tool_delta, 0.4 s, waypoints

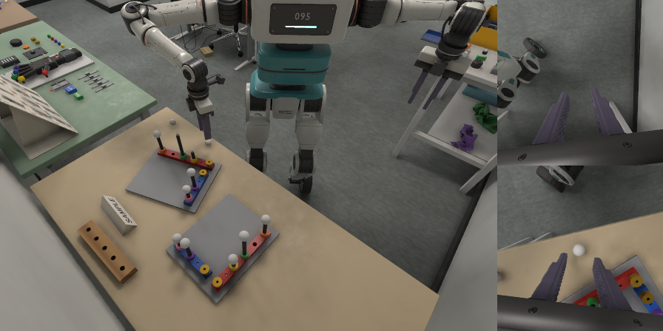R -163 729 764, 0 100 0, 44 0 -90, 45. L 565 576 746, 0 100 0, 78 0 -63, 37. Base. Camera 804, 0 77 63, 100 0 0

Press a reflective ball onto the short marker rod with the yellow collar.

R505498523500500499500 L500500500 B500500500
